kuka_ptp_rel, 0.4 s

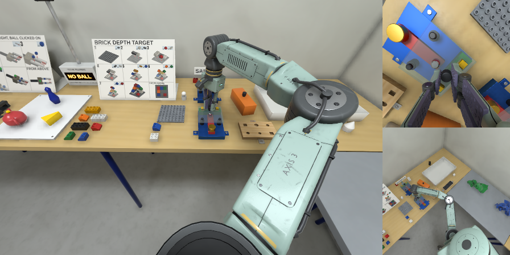R joints 33 110 -92 80 110 -93 83, 795 89 73, -1 -1 -100, 57 82 -1, 18. Torso joints 551. Base. Camera 235 22 484, 69 19 -70, 27 -96 0

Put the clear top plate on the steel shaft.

PTP_REL {A1 -0.31, A2 0.02, A3 -0.06, A4 -0.58, A5 0.21, A6 -0.52, A7 -0.32}
GRIP(58.2)
